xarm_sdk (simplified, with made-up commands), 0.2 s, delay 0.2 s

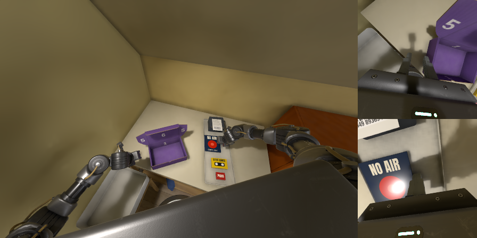R 470 -451 18, 24 -9 -97, -34 -94 1, 0. L 467 178 139, 43 -10 -90, 6 -99 14, 30. Base. Camera 124 -18 876, 61 -15 -78, -24 -97 0
right.set_servo_cartesian([470.2, -450.6, 18.4, 179.6, -14.9, -19.8])
right.set_gripper_position(0)
left.set_servo_cartesian([467.3, 177.9, 138.6, 171.0, -24.7, 7.0])
left.set_gripper_position(234)
base.move(0.0, 0.0, 0.0)

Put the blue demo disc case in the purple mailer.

right.set_servo_cartesian([473.0, -443.4, 20.2, 180.9, -14.9, -20.1])
left.set_servo_cartesian([467.6, 178.5, 137.5, 171.0, -24.7, 7.0])
